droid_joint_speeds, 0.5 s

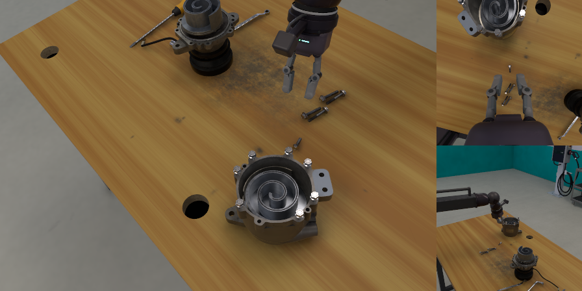R joints -77 232 258 12 -72 145, 236 1013 165, -13 34 -93, 93 36 0, 25. Torso joints 607. Camera -48 1348 628, 51 -30 -81, -65 -75 -13

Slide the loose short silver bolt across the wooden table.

[0.00, 0.000, 0.000, 0.00, 0.00, 0.00, 0.65, -0.100]
